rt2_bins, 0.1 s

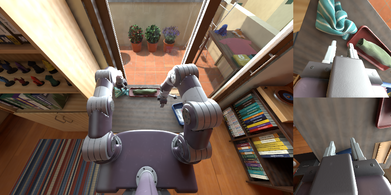R 428 -130 140, 0 0 -100, 100 0 0, 46. L 605 231 113, 11 0 -99, 45 -89 5, 36. Base. Head 0 57. Camera 13 1 891, 54 0 -84, 0 -100 0

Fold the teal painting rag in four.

0 128 128 128 128 128 128 129 128 127 126 126 128 142 159 128 128 128 128 128
